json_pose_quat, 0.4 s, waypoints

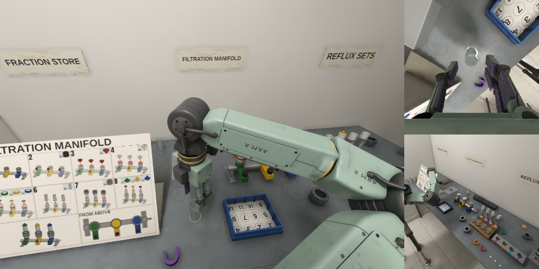R 516 -7 965, 0 0 -100, -76 -65 0, 53. Base. Camera 244 -7 1354, 83 -7 -55, -8 -100 0
{"arm": {"position": [0.516, -0.007, 0.965], "rotation": [0.002, 0.909, -0.417, 0.001], "gripper": 0.053}, "base": [0.000, 0.000, 0.000]}

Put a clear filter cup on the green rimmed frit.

{"arm": {"position": [0.517, -0.007, 0.922], "gripper": 0.042}}
